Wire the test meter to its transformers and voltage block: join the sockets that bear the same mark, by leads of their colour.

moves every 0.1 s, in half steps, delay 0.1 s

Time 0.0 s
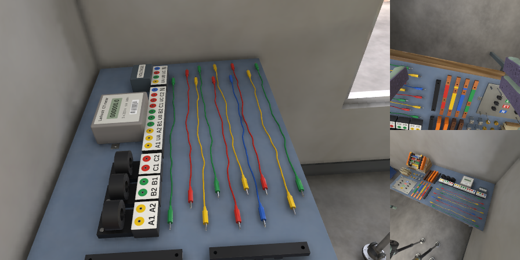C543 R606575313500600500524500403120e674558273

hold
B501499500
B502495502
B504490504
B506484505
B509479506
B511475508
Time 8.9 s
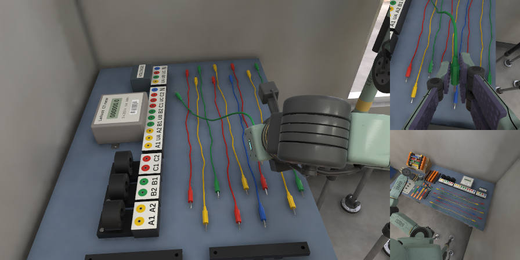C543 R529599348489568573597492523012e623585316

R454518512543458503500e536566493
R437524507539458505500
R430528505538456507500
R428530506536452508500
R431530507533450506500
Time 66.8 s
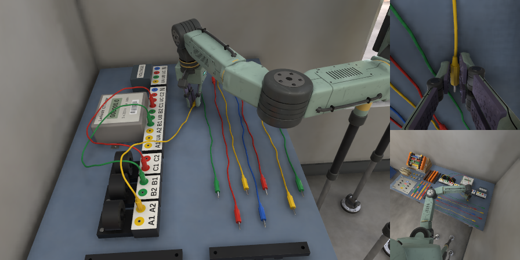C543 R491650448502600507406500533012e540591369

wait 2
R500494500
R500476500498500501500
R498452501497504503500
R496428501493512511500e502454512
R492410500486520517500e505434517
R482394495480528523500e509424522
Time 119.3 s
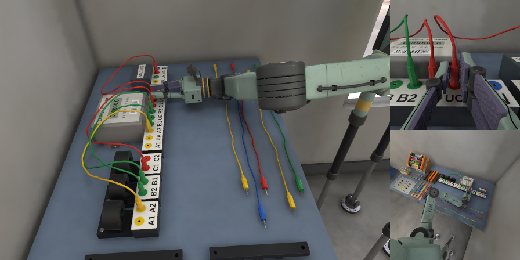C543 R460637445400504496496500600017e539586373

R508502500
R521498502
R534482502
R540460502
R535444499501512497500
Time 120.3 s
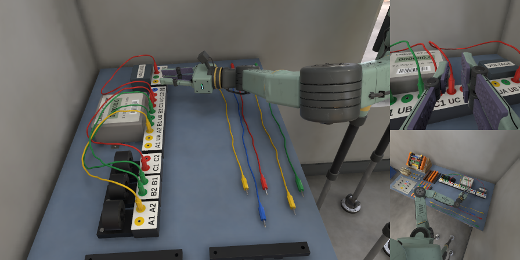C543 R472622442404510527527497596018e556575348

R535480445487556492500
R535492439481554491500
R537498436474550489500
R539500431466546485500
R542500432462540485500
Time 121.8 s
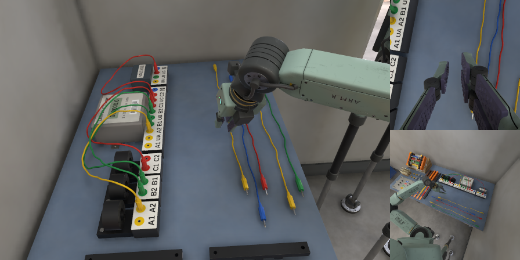C543 R514618380480590540597513518018e609569321

R541562437450508482500e484506501
R523580466457506482500e462502506
R508578487464502484500e447498510
R501566497473500487500e445516507
R501554502483500493500e458530500
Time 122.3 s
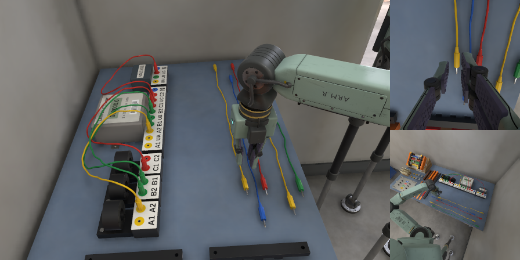C543 R523633366497600501600503509018e605570321

R500536500492500496500e477522499
R500516500e490506501
Re496502501
hold
R500500500500500500500
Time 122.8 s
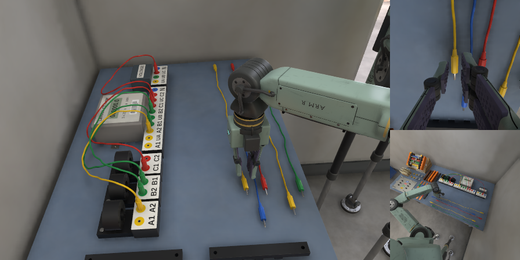C543 R523641366501600493600500508018e599574321

R500510500
R499532498
R497542497498500501500
R499536498
R500522500
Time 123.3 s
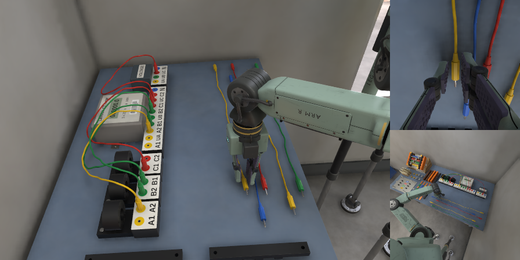C543 R523648365501600492600500508018e598577321

R500510500
R500504500500500500482
hold
hold
hold
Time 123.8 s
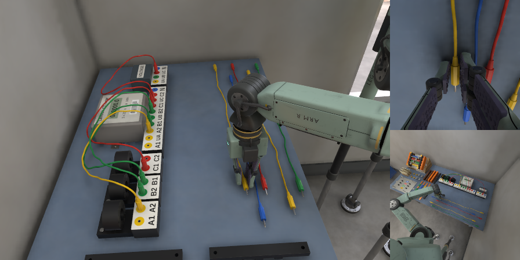C543 R523650365501600492600500508013e598578320

hold
hold
hold
hold
hold
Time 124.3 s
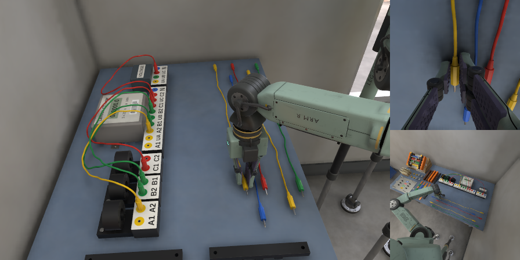C543 R523650365500600492600500508012e598578320

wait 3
R500490500
R500470500502502499500
R499454498512506492500
R501446496527514479500
R500444494540518473500
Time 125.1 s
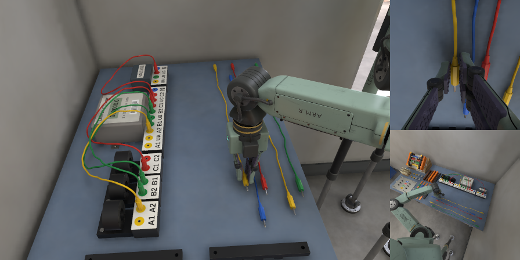C543 R523644365502600496600498506012e598576321

R498444494547516475500
R495442491550508480500
R492442488553500483500
R484448482553494490500
R476460476553486496500
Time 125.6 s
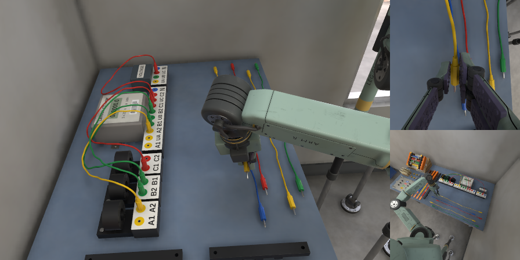C543 R522627363523588541597479490012e595587319

R471470474552478500500
R468480472549474503500
R466488471547470504500
R468494470545468505500
R468498472544464505500
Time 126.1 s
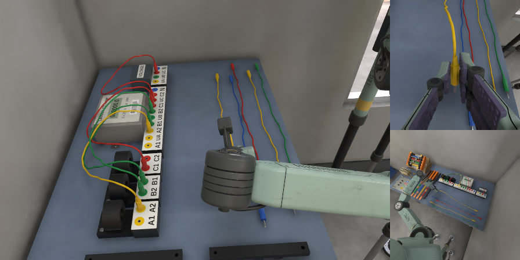C543 R513620355508560580598482503012e597602318

R471500474541462504500
R471500474539460505500
R471502474539458503500
R471502474536458501500e551560503
R471502475534456502500e554556504
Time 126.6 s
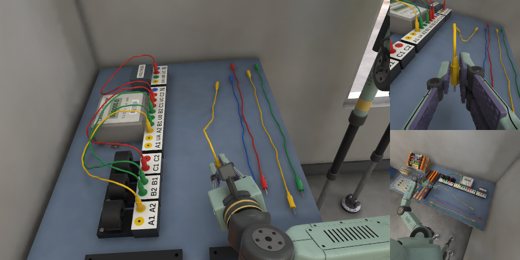C543 R505620348474526593592479532012e608620318

R471502475532454501500
R469504474529452497500
R467502475524450497500
R466502477522446495500
R464500478515446493500
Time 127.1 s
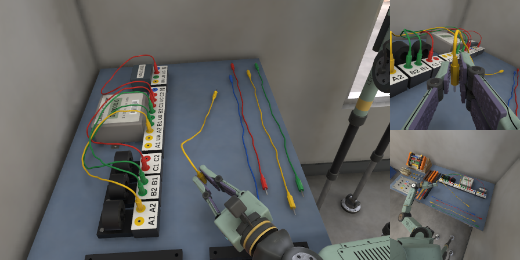C543 R498621342440505580574467558012e620631320

R459500477506446494500
R455500478498446494500
R452498480489444493500
R448496483482448495500
R448496489475456500500
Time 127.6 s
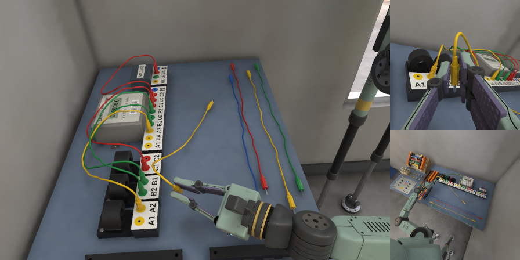C543 R486621336409506541535461585012e631627319

R448498493469462501500e451324478
R441502498461464504500e419316494
R439510500458468505500e399350511
R447524504466476504500e409418516
R457536503476484503500e426478511
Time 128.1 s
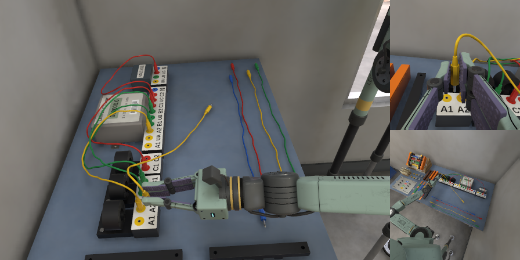C543 R471621334401509504503489599012e617588315

R475542501488494502500e457514503
R488538502e483522499
R497520503e495516497
R501506502
hold
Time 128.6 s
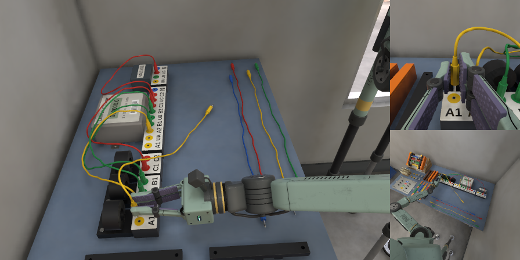C543 R465630334400507496496499600012e606589316

hold
R499508498
R499516496499500503500
R499522498
R499524498501500502500
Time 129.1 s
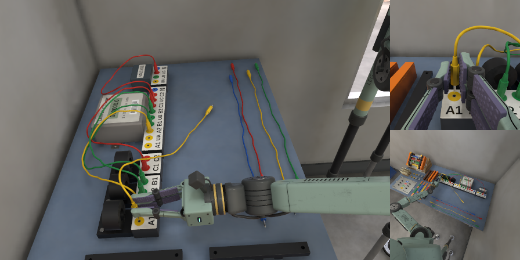C543 R465632334400507497497500600012e606591316

R500524500
R500526500
R500532500
R500536500
R497540499
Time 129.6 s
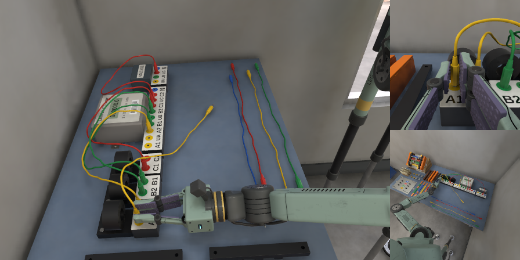C543 R465637334400505497497500600012e607598316

R497542499
R500526500
R500514500
R500504500
R500496500
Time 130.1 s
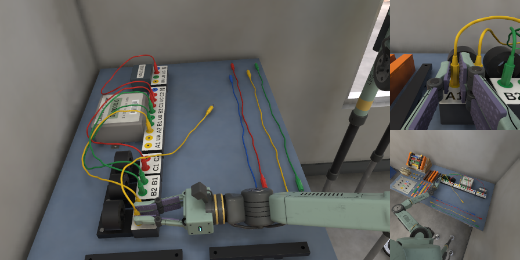C543 R465638334400503496496500600012e607601316

hold
hold
hold
R502496499500500500510
R502496499500500500506
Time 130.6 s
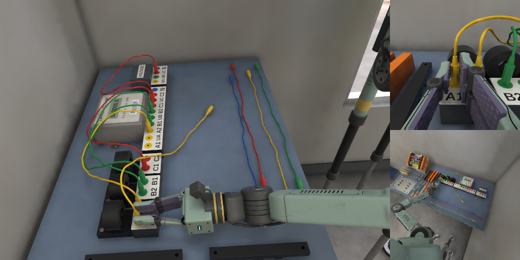C543 R465638334400506497497500600012e606599316

hold
hold
R506500500
R521498502
R534482502
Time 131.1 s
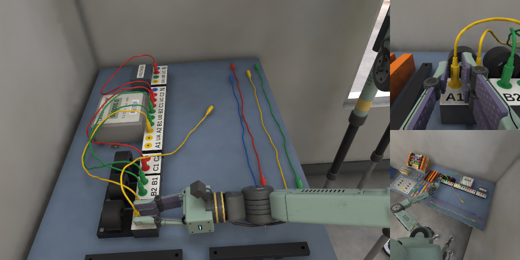C543 R466637334400506497497500600018e607598316

R540458502
R539434505508490500500e525418505
R536422514521472500500
R531432532532460501500
R530454556535456499500e460448519
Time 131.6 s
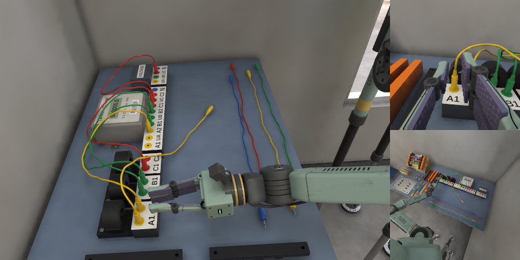C543 R476622336401507484483490598018e612577318

R530474575539456496500e445490511
R529492585542458493500
R528500590543462491500
R528502596546466486500
R527502599547470481500
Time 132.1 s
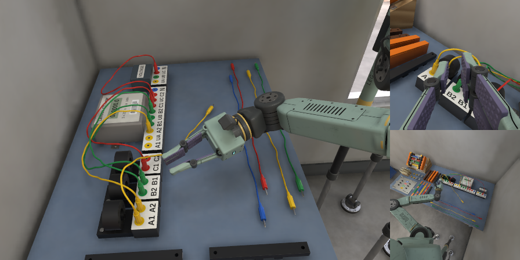C543 R484617354413521456451461578018e598576321

R527502607547476477500
R526502611547484471500e422504537
R528502617546492465500e431486540
R529500627541500458500e432488544
R528500630534508456500e431500547
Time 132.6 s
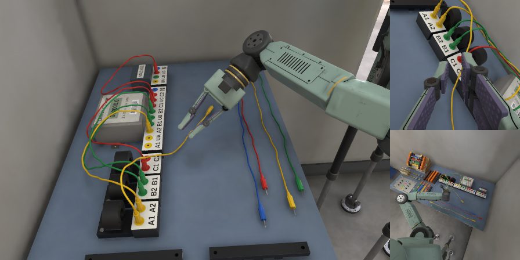C543 R491618383431559458428449547018e578576329

R528502636532516454500e424508553
R527504634527518454500e424510559
R526506636525518452500e420512571
R525510633523514453500e422518579
R523530614523510453500e432532572
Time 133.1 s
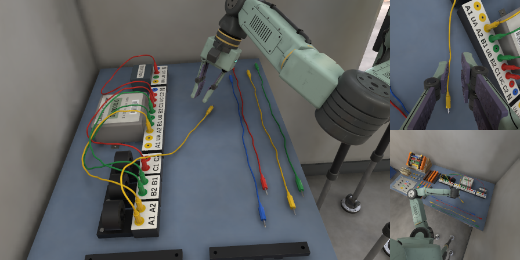C543 R499618417460590485416470546018e558577345

R517558581520504458500
R509576548518500463500
R502578518515496468500
R499570504513496475500
R500556500510498484500e500538494
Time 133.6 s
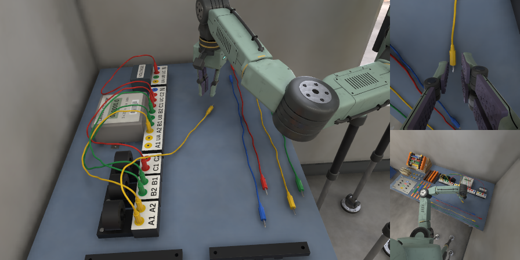C543 R503635437498600503411497545018e546594357

R499534498e504518492
R499514498
R500504500500500500500
hold
R500500500
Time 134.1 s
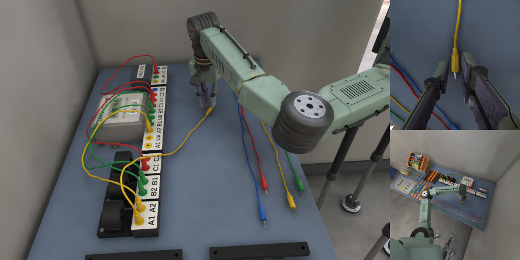C543 R503641437503600506410500544018e546596356

R499510498
R497530499500498500500
R497542499
R499536498
R500522500
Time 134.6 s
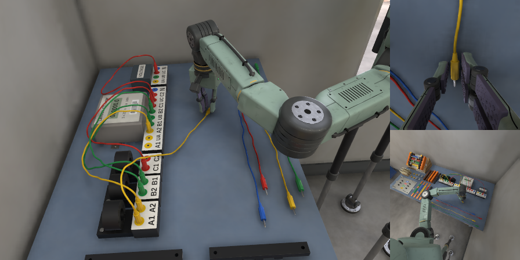C543 R502647436503600506410500544018e546599356

R500512500
R500506500500500500482
hold
hold
hold
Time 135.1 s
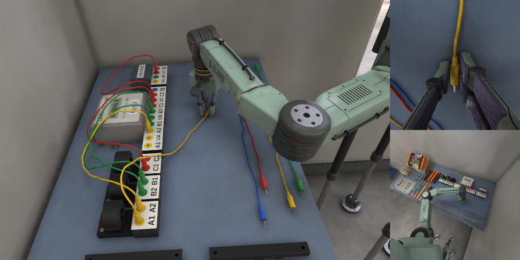C543 R502650436503600506410500544013e546601355

hold
hold
hold
hold
hold
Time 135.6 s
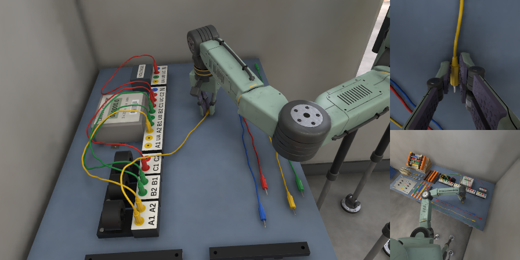C543 R502650436503600506410500544012e546601355

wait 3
R500488500
R500470500
R498446501497506503500e497462505
R496426501493514511500e497444509
R489408499488524516500e496436514
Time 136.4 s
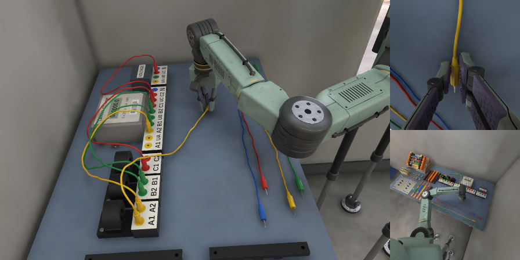C543 R502644436502600506411499545012e546597356

R475398495486530521500e503416516
R455392489484536524500e510398518
R435398480483540526500e512418517
R418406473481542527500e510438518
R411414471477542528500e508452518
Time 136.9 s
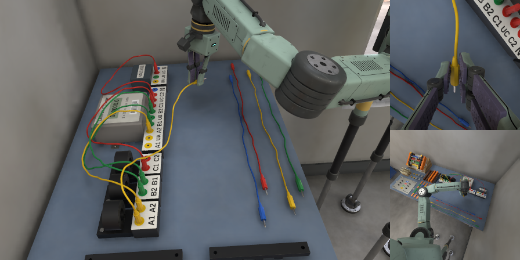C543 R493616434482598495429491570012e547576360

R409416470475542527500e500468521
R409418470472540525500
R406418469468538525500
R406416469465532521500
R406416467462522520500
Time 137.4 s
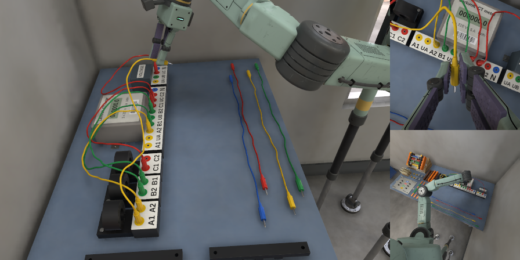C543 R469594426457589484462498592012e547565367

R406420460460512521500e486480557
R429458449462500525500e487506527
R468520432463490528500
R506570425466484534500
R535594432475482535500
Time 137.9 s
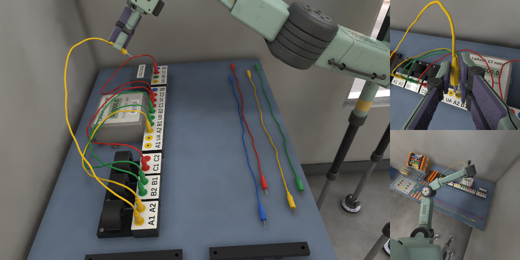C543 R450580413440569459466525591012e546563375

R549600441485490538500
R548596445492506542500
R543594451500520542500
R534582462508532537500
R519570475509540535500e571554406
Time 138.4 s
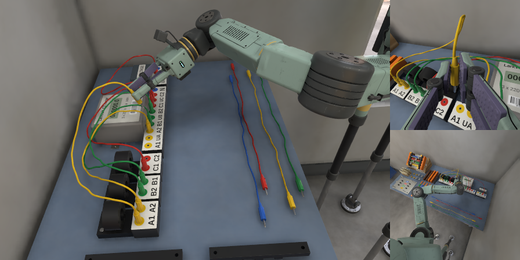C543 R460606397420536452456520588012e556574349

R507564483510542532500
R501560489511544530500
R498556492511542530500
R499550496507532523500
R499548498504516511500
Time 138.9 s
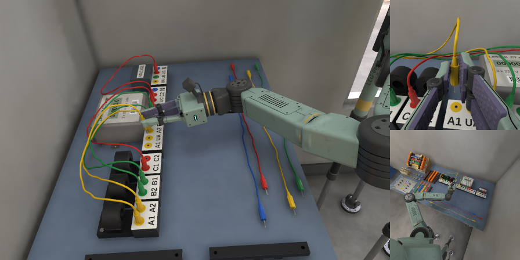C543 R463623392401512489489501599012e574592328

R497532499
R497514499
hold
hold
hold
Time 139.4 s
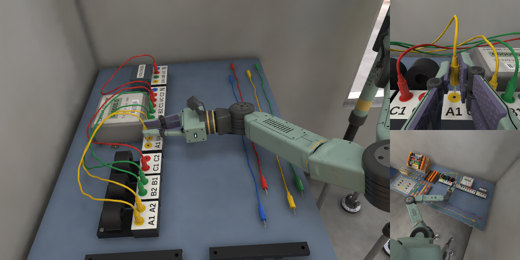C543 R463630392400507496496499600012e577601326

hold
hold
hold
hold
R498508501499500503500
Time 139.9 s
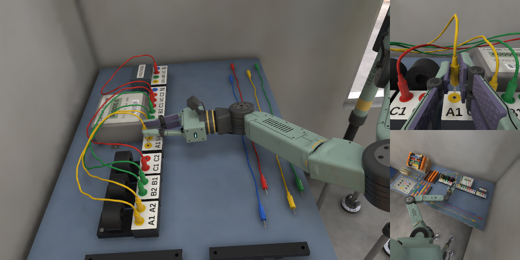C543 R463630392400507496496499600012e577601326

R497516499
R497522499
R499522498
R500524500
R500526500
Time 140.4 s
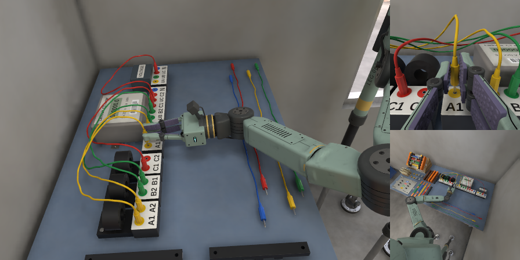C543 R463634392400506496496500600012e577604326

R500532500
R498538501
R497542499
R497544499
R497526499
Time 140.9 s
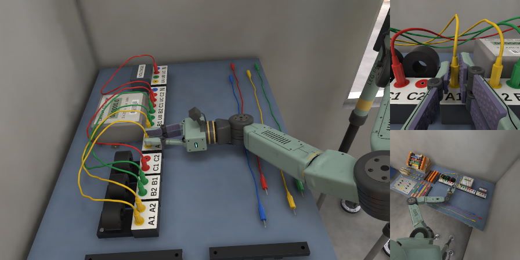C543 R463638392400503496496500600012e577610327

R497514499
R497504499
R500496500
hold
R500496500
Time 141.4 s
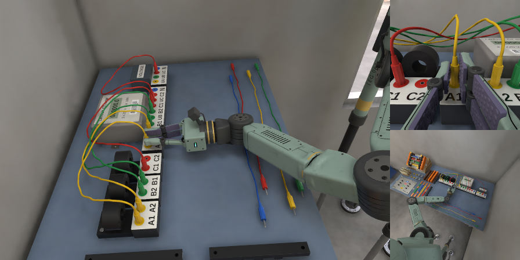C543 R463638392400505496496500600012e577608327

hold
hold
R500500500
hold
hold
hold
R500500500500500500510
R500500500500500500506
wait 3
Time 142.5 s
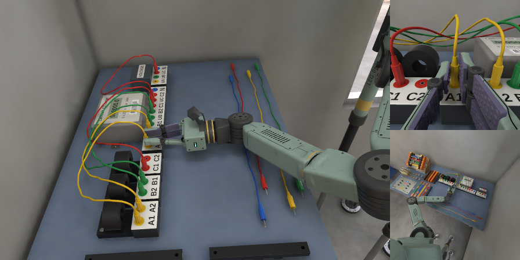C543 R462638392400506496496500600013e577608327

hold
R506498500
R519494500
R532482501
R540462500
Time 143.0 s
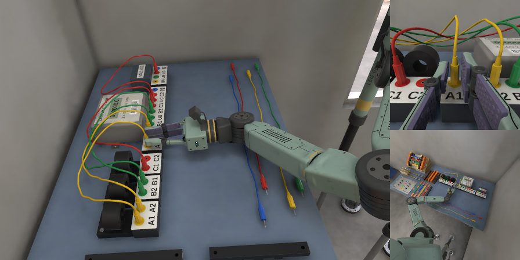C543 R464637392400506496496500600018e578607326

R540442502509498495500
R531434499527494485500
R523438505541490477500
R526446521545488471500
R532462540544486467500
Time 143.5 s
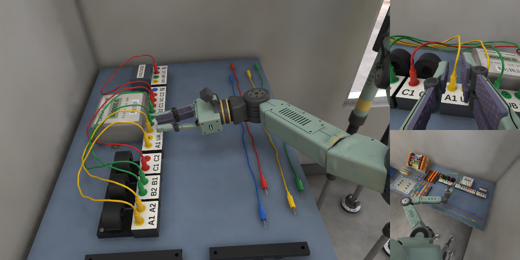C543 R473623392402517494491483598018e584597323

R534480556543486463500
R537492570540486460500e449472531
R540500580535486458500e437474541
R545504589532486454500e428476552
R550504600527484452500e417474568
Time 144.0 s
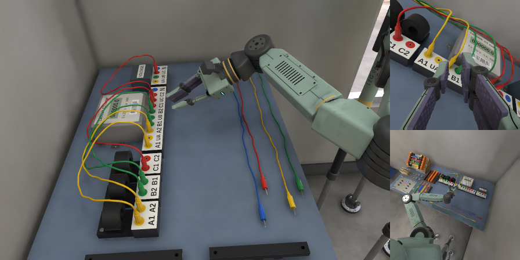C543 R483617408414551494468455583018e573589330

R555504609522480451500e409476583
R559504614521478454500e410480595
R564504616524476455500e418486601
R566506616525472459500e430498597
R565506614527470460500e446490590
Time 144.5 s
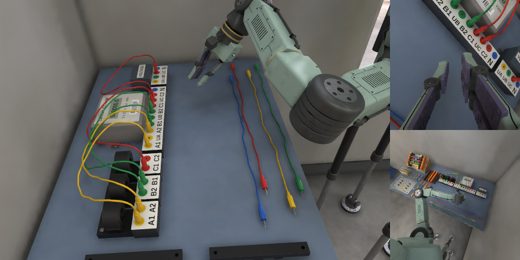C543 R498618438445584497434459563018e550583352

R567506613528468462500e461476583
R567506613525466465500e464484585
R569508615521462466500e464500591
R562520604516462466500e469512587
R551544583511464469500e474528571
